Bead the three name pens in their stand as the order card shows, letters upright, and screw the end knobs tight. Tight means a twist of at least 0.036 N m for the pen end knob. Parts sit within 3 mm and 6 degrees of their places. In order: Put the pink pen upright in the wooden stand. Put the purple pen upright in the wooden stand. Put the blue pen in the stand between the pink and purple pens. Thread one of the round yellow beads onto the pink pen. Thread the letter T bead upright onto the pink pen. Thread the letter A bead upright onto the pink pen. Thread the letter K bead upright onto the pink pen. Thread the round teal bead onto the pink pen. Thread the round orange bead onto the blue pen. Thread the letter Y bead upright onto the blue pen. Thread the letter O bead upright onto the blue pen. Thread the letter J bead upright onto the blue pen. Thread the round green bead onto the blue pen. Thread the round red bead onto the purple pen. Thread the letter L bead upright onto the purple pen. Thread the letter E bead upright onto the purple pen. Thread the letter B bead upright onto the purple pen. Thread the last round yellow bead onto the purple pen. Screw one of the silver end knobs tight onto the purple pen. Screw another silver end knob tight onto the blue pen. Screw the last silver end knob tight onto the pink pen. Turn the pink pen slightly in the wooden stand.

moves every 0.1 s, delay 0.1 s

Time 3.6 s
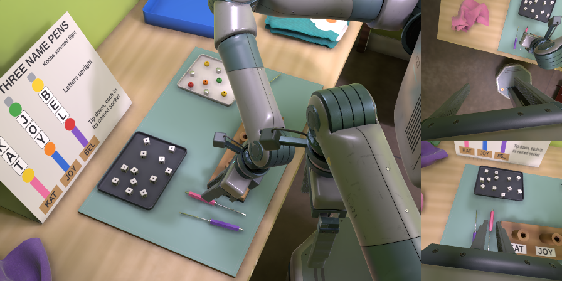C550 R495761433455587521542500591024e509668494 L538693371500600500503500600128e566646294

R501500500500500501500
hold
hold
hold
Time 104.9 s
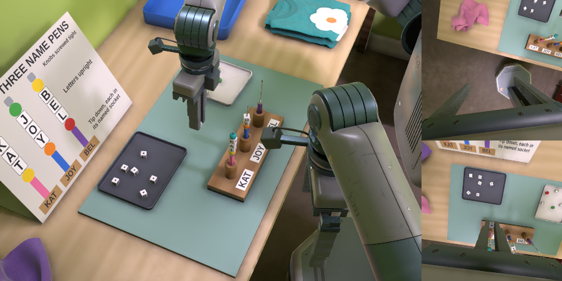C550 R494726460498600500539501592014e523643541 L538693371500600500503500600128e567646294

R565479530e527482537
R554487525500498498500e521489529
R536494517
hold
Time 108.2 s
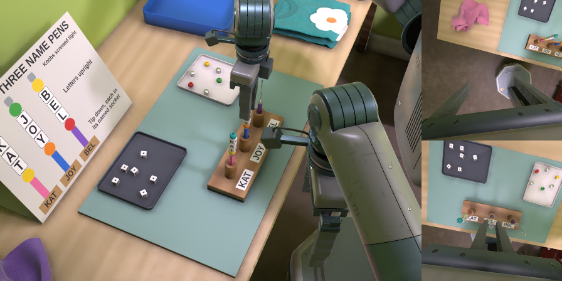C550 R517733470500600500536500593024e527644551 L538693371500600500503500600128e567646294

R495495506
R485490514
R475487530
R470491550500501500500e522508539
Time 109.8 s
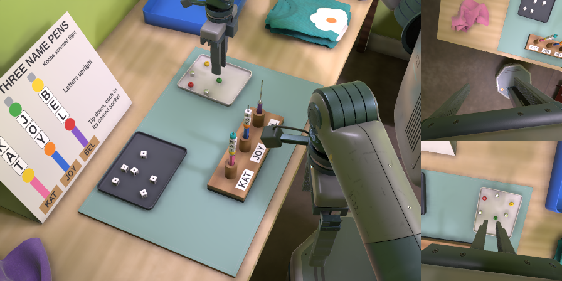C550 R501758532500600500540500592024e556669593 L538693371500600500503500600128e567646294

R501510503
hold
hold
hold
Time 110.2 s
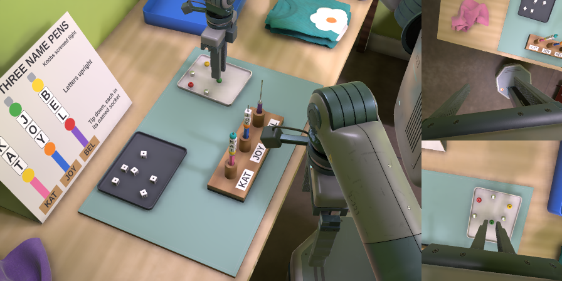C550 R501762533500600500540500592024e557671593 L538693371500600500503500600128e567646294

hold
hold
hold
R502498499
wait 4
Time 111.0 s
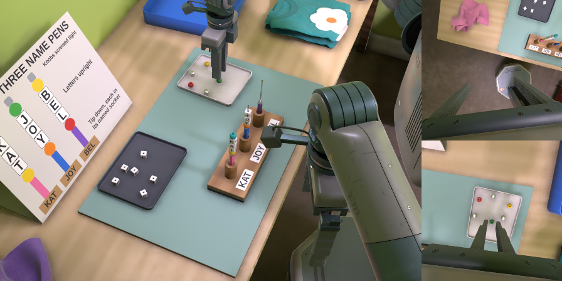C550 R501762533500600500540500592024e557671593 L538693371500600500503500600128e567646294

R501508500500501500500
R501517500e494506497
R501521500e494505497
R501518500e494505497
hold
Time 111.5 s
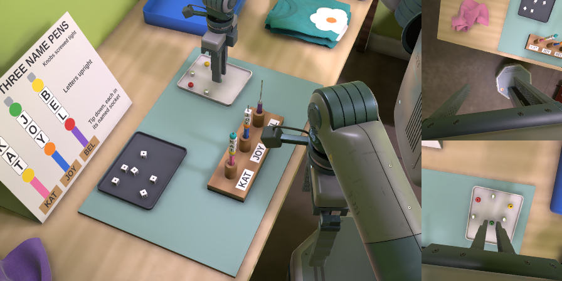C550 R501767533500600500541500591024e555672592 L538693371500600500503500600128e567646294

R501505500
hold
hold
hold
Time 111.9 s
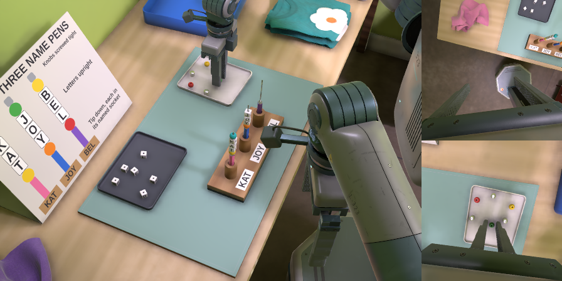C550 R501769533500600500541500591024e555673592 L538693371500600500503500600128e567646294

R501499499500500500489
hold
hold
R501499500
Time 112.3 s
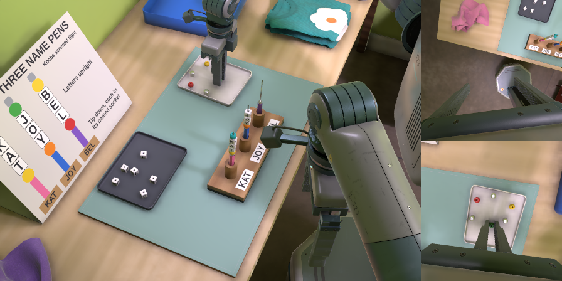C550 R501769533500600500541500591015e555673592 L538693371500600500503500600128e567646294

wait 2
R501484498
R502469493
R505450479500499501500
R509440464e491471489
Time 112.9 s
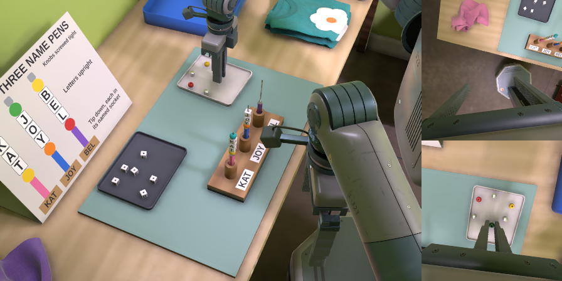C550 R501762531500600500541500591015e556670592 L538693371500600500503500600128e567646294

R512436450500498500500e482465480
R514438440e475463473
R516442435500498499500e470462466
R517446431500498499500e467462460
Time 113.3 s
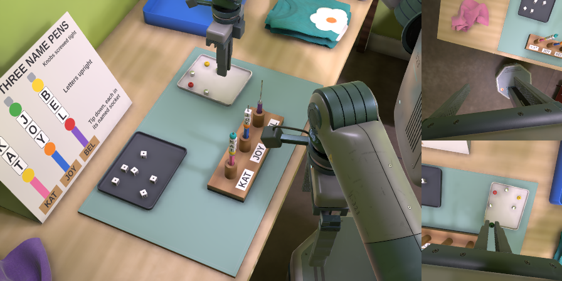C550 R505742514499600500539500592015e549659585 L538693371500600500503500600128e567646294

R518451429500498499500e466461455
R518454427500498499500e466461449
R519458424500498500500e467461445
R519463424499498500500e469464441
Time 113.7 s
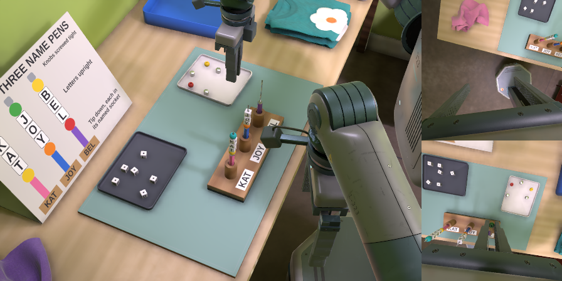C550 R511727491500600501537499593015e539646570 L538693371500600500503500600128e567646294

R517473431
R514483443
R510492463
hold
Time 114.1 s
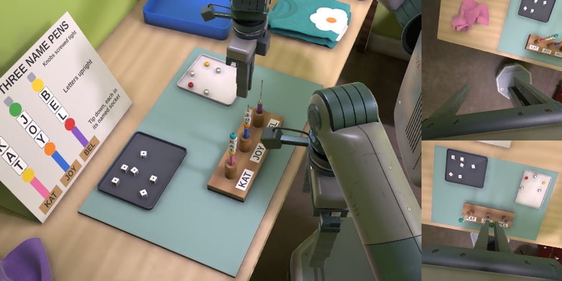C550 R515720472499600501536500593015e531638554 L538693371500600500503500600128e567646294

hold
hold
hold
hold
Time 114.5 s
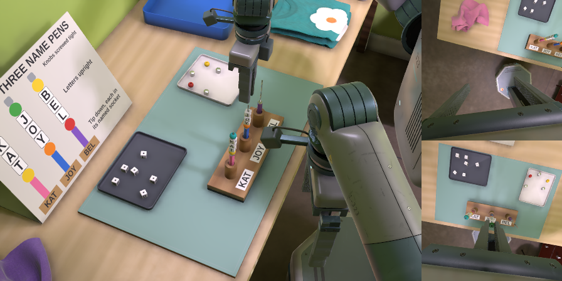C550 R516720470500600500536500593015e531638552 L538693371500600500503500600128e567646294

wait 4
R501500502
hold
hold
R504506500
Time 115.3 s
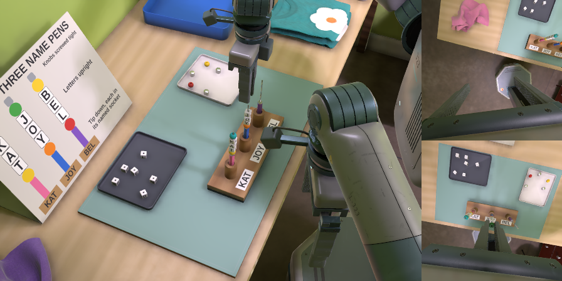C550 R516720470500600500536500593015e531638553 L538693371500600500503500600128e567646294

R507511499
R507514499
R504513500
R502513501
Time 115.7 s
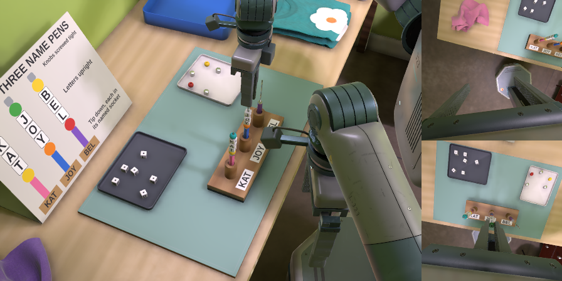C550 R517724470500600500536500593015e530640552 L538693371500600500503500600128e567646294

R501513501
R501515501
R501515500e495507497
R501511500
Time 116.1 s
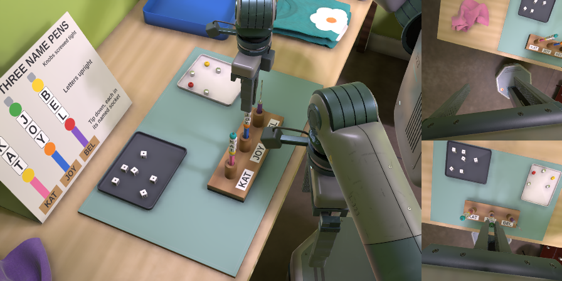C550 R517728470500600500536500593015e529642552 L538693371500600500503500600128e567646294

hold
R501502501
hold
hold
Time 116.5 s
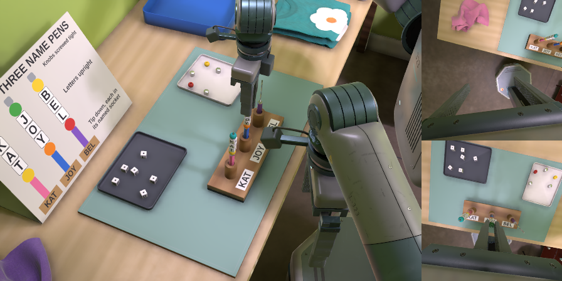C550 R517731470500600500536500593015e528643552 L538693371500600500503500600128e567646294

R501500501500500500511
hold
hold
hold
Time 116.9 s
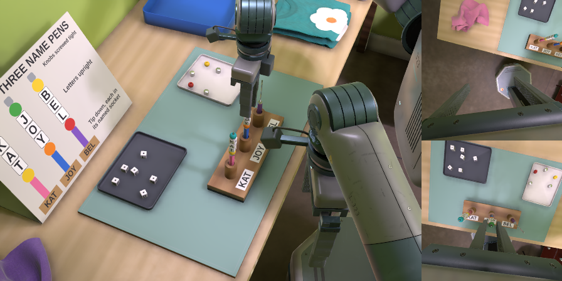C550 R517731470500600500536500593026e528643552 L538693371500600500503500600128e567646294

R499498502
R487493509
R473487518500502500500
R457485535500516500500
R448488551500533500500e518503529
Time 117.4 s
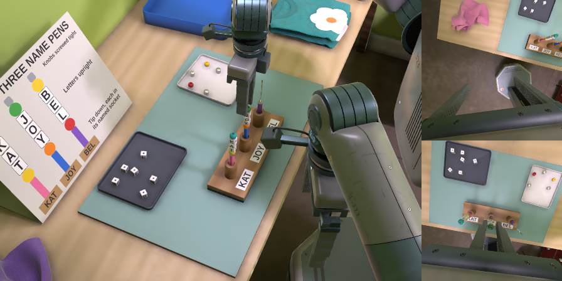C550 R512729473500600500537500593026e530643555 L538693371500600500503500600128e567646294

R447497565500547500500e522506535
R450506573500555500500e523509536
R457518577500557501500e522515537
R463528578501558501500e520519535
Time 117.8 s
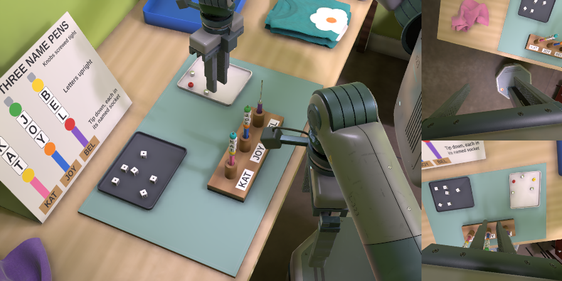C550 R495728492501600499576500565026e537646567 L538693371500600500503500600128e567646294

R469539577501559501500e518523532
R475548574501560501500e515527528
R480559567501561501500e511530523
R485565557501559501500
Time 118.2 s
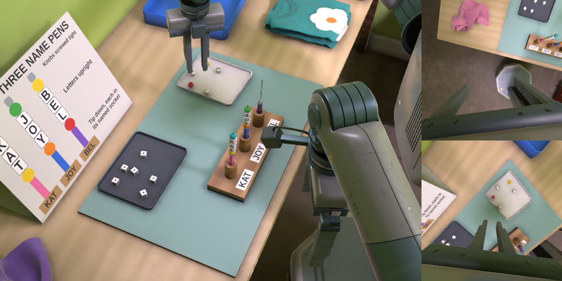C550 R485740515500600499600500506026e542654577 L538693371500600500503500600128e567646294

R491562540501544501500
R495551525501526501500
R498534511
hold
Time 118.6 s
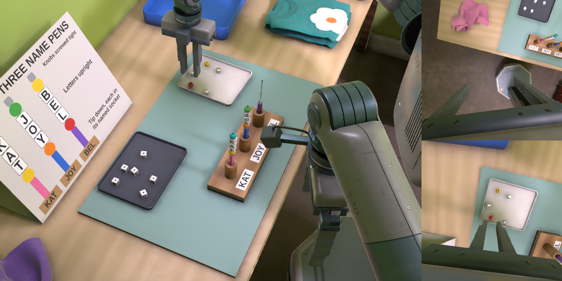C550 R481759528500600500592500461026e542662580 L538693371500600500503500600128e567646294

R501507501
hold
hold
hold
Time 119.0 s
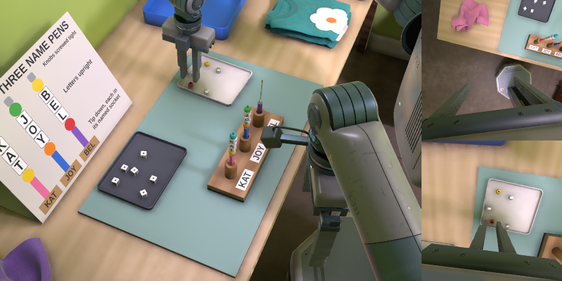C550 R481762529500600501591500459026e542663580 L538693371500600500503500600128e567646294

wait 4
R501498499
hold
hold
R501508500
R501517501499500500500
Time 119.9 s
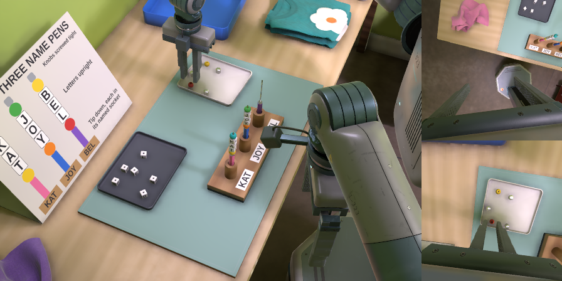C550 R481762528500600501591500459026e542663580 L538693371500600500503500600128e567646294

R502521501
R501518501
R501511501500500500500
hold
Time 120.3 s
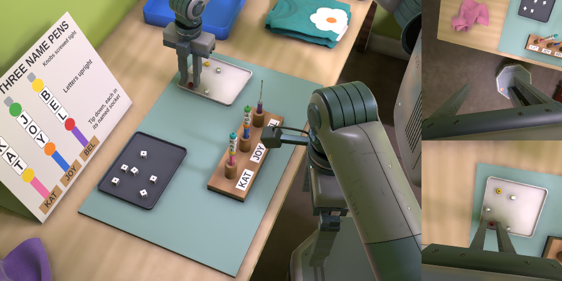C550 R481768529500600500591500459026e541667580 L538693371500600500503500600128e567646294

hold
hold
R501499500500500500486
hold
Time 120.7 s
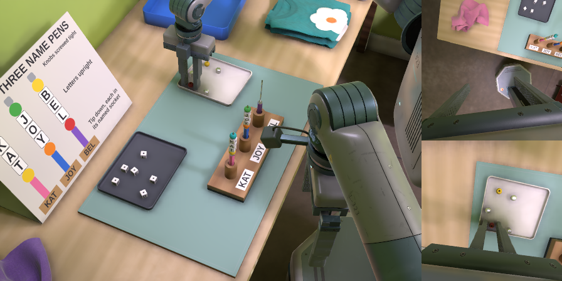C550 R481769529500600500591500459026e541667580 L538693371500600500503500600128e567646294

hold
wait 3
R502485498e501490499
R505470496500496500500e504483500
R514451488500480500500e509475502
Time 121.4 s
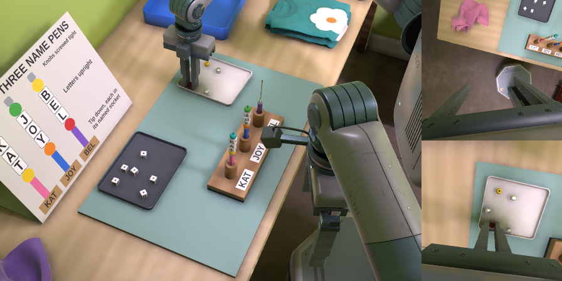C550 R482767528500600500591500459014e541665580 L538693371500600500503500600128e567646294

R524442480500462500500e513472504
R533437471500449500500e513471503
R540438466500444500500e512472501
R545442461500444500500e509473498
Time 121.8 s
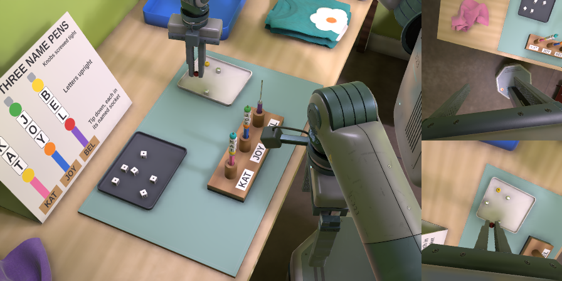C550 R489750522500600500600500497014e546656581 L538693371500600500503500600128e567646294

R549446458500445499500e506474495
R551449456500445499500e503474492
R553452454500444499500e500475488
R555457453500441499500e496476485
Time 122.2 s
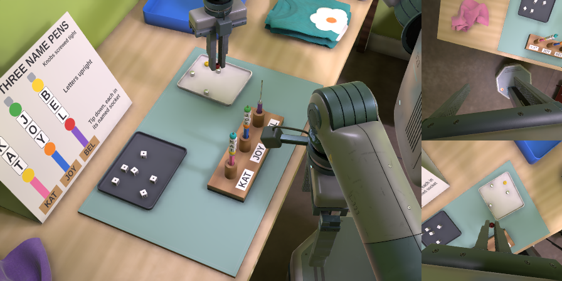C550 R503733509499600500584501554014e548647580 L538693371500600500503500600128e567646294

R555463453500442499500e493478482
R551473457500456499500
R543483464500473499500
R529492476
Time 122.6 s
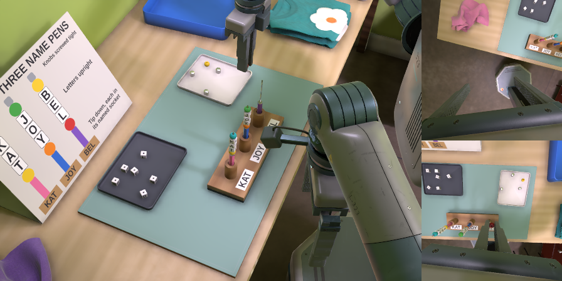C550 R520721495499600500542500591014e546640574 L538693371500600500503500600128e567646294

hold
hold
R503499499
hold
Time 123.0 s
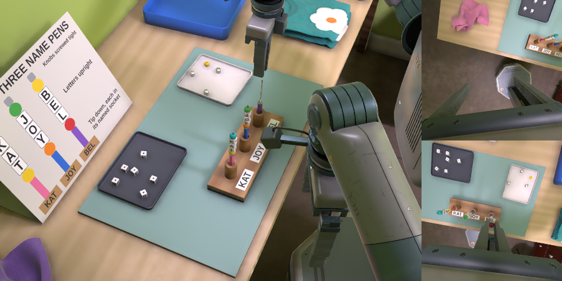C550 R525720491500600500536500593014e545639572 L538693371500600500503500600128e567646294

hold
hold
R503505500
R505511499
R505515499
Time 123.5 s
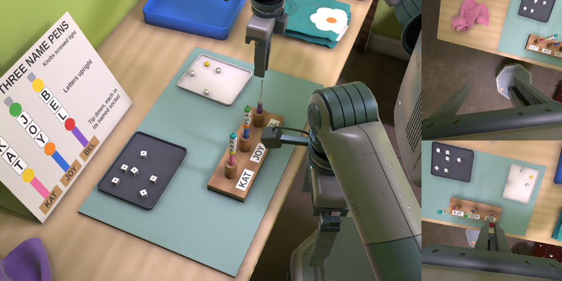C550 R525721490500600500536500593014e545640572 L538693371500600500503500600128e567646294

R504514500
R502515500
R502518501e494508499
R502531500e490514498
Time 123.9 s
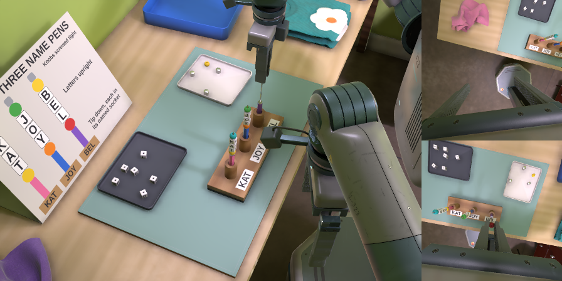C550 R526726490500600500536500593014e543642572 L538693371500600500503500600128e567646294

R501543500e485522496
R501548500e484526496
R501543500
R502529501
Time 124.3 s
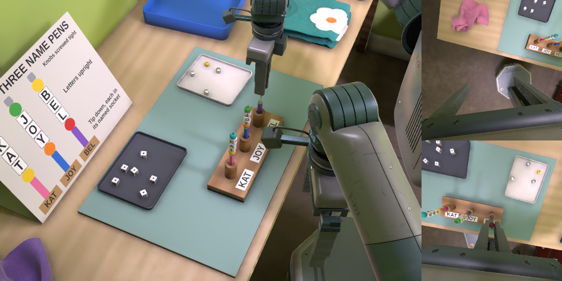C550 R526739490500600500536500593014e538649571 L538693371500600500503500600128e567646294

hold
hold
hold
hold
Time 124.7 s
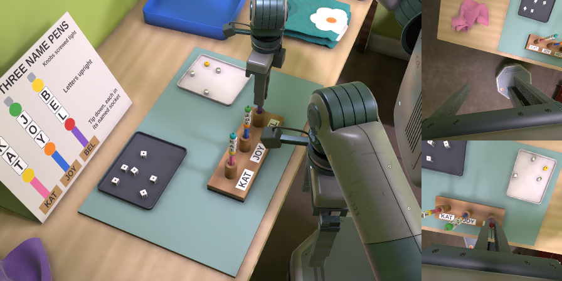C550 R526744490500600500536500593014e537651571 L538693371500600500503500600128e567646294

hold
R501499500500500500511
hold
hold
hold
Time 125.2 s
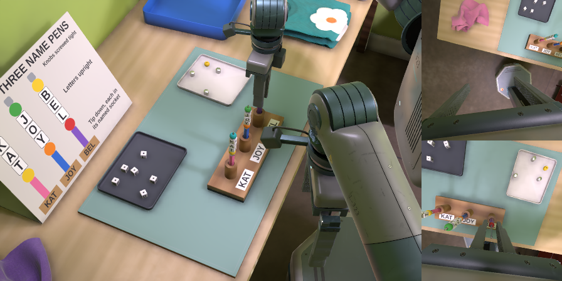C550 R526744490500600500536500593025e537651570 L538693371500600500503500600128e567646294

R493496502
R481490505
R462485506500499500500
R445481504500496500497e496496494
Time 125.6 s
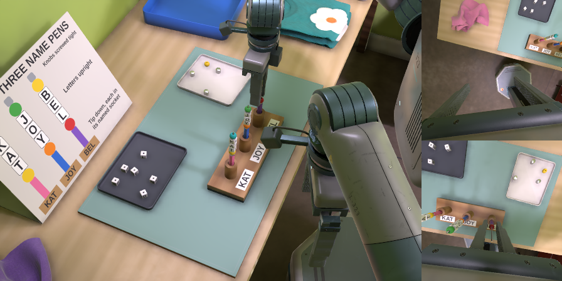C550 R521742491500600500536500593025e538651571 L538693371500600500503500600128e567646294

R432482498500493500500e487497484
R425485490500491501500e478499473
R424491483500490501500e471504464
R424498477500490501500e467508458
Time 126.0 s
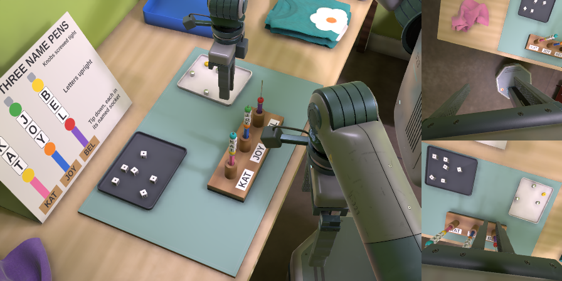C550 R499737489501600500528500596022e533650564 L538693371500600500503500600128e567646294

R426505472500490501500
R427510468500490502500
R430518466500489502500
R433525464500489502500
